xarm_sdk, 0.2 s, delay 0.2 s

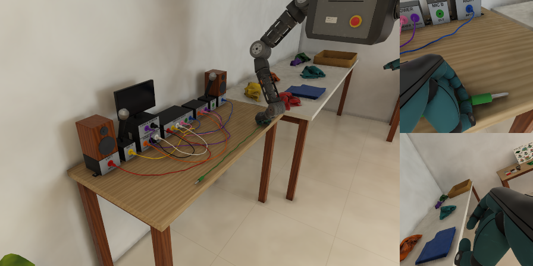R 345 -99 369, 8 89 -44, 99 -2 15, 9, tips 18 30 106, 18 64 108, 7 43 75, -10 40 66. L -95 332 1, 46 11 -88, 22 -98 -1, 0, tips 18 -37 105, 19 -54 107, 6 -44 68, -10 -40 59. Base. Camera -1373 -566 726, 57 68 -46, 76 -65 -1
right.set_servo_cartesian([344.8, -98.6, 368.8, 160.9, -62.2, 106.1])
right.set_gripper_position(76)
right.move_thumb(17.8, 29.8, 106.1)
right.move_index(17.6, 63.8, 107.7)
right.move_middle(6.6, 43.0, 74.5)
right.move_ring(-10.0, 40.2, 66.1)
left.set_servo_cartesian([-94.8, 332.5, 1.3, -179.6, -28.1, 12.4])
left.set_gripper_position(0)
left.move_thumb(17.9, -36.6, 105.5)
left.move_index(19.0, -53.7, 106.9)
left.move_middle(6.4, -43.7, 67.6)
left.move_ring(-10.0, -40.1, 59.4)
base.move(0.0, 0.0, 0.0)

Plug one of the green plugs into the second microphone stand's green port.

right.set_servo_cartesian([344.7, -98.4, 368.8, 160.9, -62.1, 106.0])
right.set_gripper_position(80)
right.move_thumb(17.9, 29.9, 106.1)
right.move_index(17.0, 64.0, 107.7)
right.move_middle(6.6, 43.1, 74.7)
right.move_ring(-10.1, 40.2, 66.2)
left.set_servo_cartesian([-95.8, 332.9, 27.3, -179.6, -28.1, 12.3])
left.move_thumb(17.9, -37.6, 105.5)
left.move_index(19.0, -51.7, 106.8)
left.move_middle(6.4, -44.2, 66.6)
left.move_ring(-10.0, -41.6, 59.4)
